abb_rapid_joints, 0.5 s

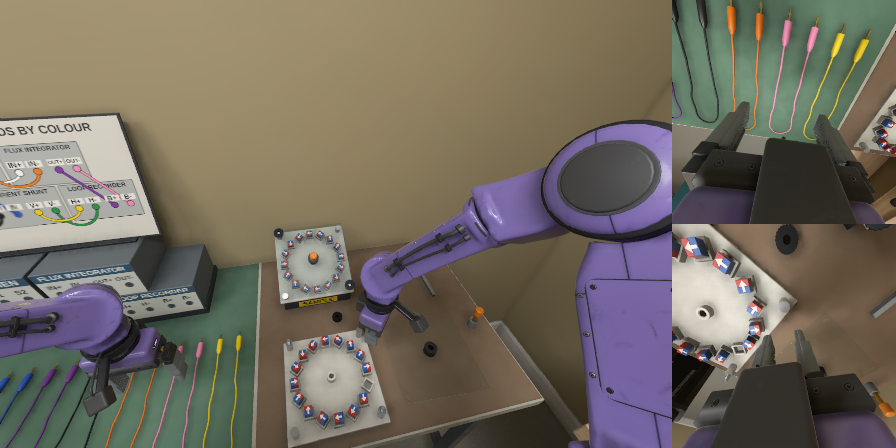R joints 140 11 19 116 -29 -38 3, 439 -172 66, 0 0 -100, 76 -65 0, 31. L joints 157 39 9 126 -42 -57 54, 410 281 122, 0 0 -100, 0 -100 0, 94. Torso joints 785. Base. Camera 136 -17 653, 77 -16 -62, -20 -98 0
T_ROB_R: MoveAbsJ [140.2,11.5,18.5,116.5,-29.3,-38.5,2.6], vmax, fine, tool0;
T_ROB_R: g_MoveTo 30.8;
T_ROB_L: MoveAbsJ [156.7,38.7,9.4,125.7,-42.2,-56.8,53.8], vmax, fine, tool0;
T_ROB_L: g_MoveTo 94.0;
Set_torso [784.7];
Set_base [0.0,0.0,0.0];

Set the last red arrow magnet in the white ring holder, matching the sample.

T_ROB_R: MoveAbsJ [123.3,17.0,22.3,83.7,-22.5,-57.3,-13.2], vmax, fine, tool0;
T_ROB_L: MoveAbsJ [156.7,38.7,9.5,125.6,-42.2,-56.8,53.8], vmax, fine, tool0;
Set_base [0.2,0.0,0.0];
